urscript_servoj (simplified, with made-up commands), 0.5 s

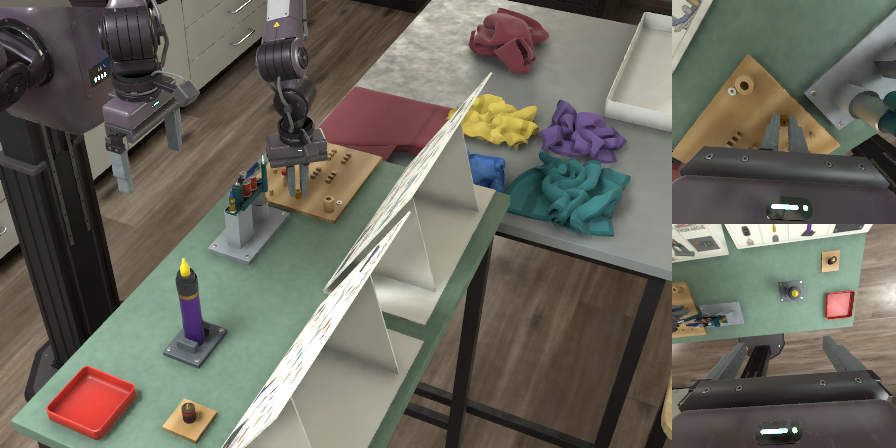R joints 164 36 -146 101 -84 51 128, 442 -289 328, 0 0 -100, 0 -100 0, 110. L joints 114 19 -128 100 -58 18 120, 474 90 38, -1 0 -100, -76 -65 0, 12. Torso joints 751. Base. Camera 1134 -1083 1047, -34 69 -63, 90 44 0
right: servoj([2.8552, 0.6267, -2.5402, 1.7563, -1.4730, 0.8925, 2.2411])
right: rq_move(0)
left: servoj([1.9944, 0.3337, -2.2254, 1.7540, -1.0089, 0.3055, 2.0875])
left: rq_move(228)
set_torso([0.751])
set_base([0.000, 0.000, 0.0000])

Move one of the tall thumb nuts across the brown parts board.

right: servoj([2.8543, 0.6259, -2.5404, 1.7553, -1.4726, 0.8926, 2.2408])
left: servoj([1.9818, 0.3305, -2.2309, 1.7533, -1.0004, 0.2852, 2.0815])
left: rq_move(241)
